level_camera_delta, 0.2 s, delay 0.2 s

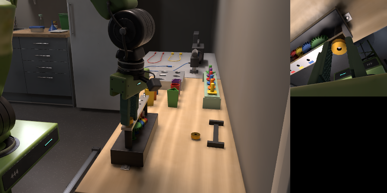R -44 306 662, -6 100 3, -49 0 -87, 27. Base. Camera 426, 0 33 94, 100 0 0

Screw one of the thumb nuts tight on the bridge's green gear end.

R499501501500500499515 B500500500
